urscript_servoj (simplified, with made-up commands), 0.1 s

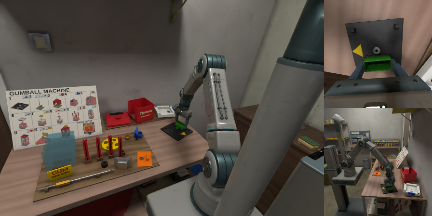R joints 21 41 1 95 0 43 52, 573 -193 43, 0 0 -100, 95 31 1, 73. Torso joints 482. Base. Camera -167 377 615, 78 -43 -45, -44 -89 9
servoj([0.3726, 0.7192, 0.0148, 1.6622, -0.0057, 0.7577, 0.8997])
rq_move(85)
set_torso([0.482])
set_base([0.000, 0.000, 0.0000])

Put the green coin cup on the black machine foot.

rq_move(39)
set_base([0.000, 0.000, -0.0002])
